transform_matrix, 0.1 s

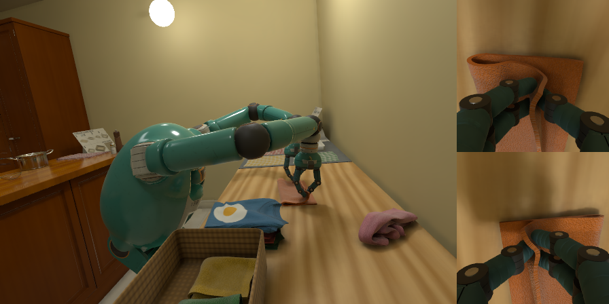R 554 -23 824, -13 0 -99, -99 -9 13, 0, tips 0 -6 146, 12 6 147, -12 6 148. L 518 174 818, -12 -18 -98, 99 7 -14, 0, tips 0 9 146, 12 -4 147, -12 -3 147. Base. Camera 512 -887 1156, -24 95 -18, 97 22 -12
right matrix: 0.088 -0.988 -0.127 0.554 -0.996 -0.088 -0.004 -0.023 -0.008 0.127 -0.992 0.824; gripper: 0.000; thumb: 0.000 -0.006 0.146; index: 0.012 0.006 0.147; middle: -0.012 0.006 0.148
left matrix: -0.098 0.988 -0.124 0.518 0.980 0.074 -0.183 0.174 -0.171 -0.139 -0.975 0.818; gripper: 0.000; thumb: 0.000 0.009 0.146; index: 0.012 -0.004 0.147; middle: -0.012 -0.003 0.147
base: 0.000 0.000 0.000

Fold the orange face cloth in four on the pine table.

right matrix: 0.087 -0.987 -0.132 0.559 -0.996 -0.088 -0.003 -0.023 -0.008 0.132 -0.991 0.818; thumb: 0.000 0.012 0.137; index: 0.012 -0.007 0.141; middle: -0.012 -0.011 0.140
left matrix: -0.099 0.987 -0.126 0.522 0.982 0.077 -0.173 0.173 -0.161 -0.141 -0.977 0.812; thumb: 0.000 -0.010 0.137; index: 0.012 0.010 0.140; middle: -0.012 0.010 0.141
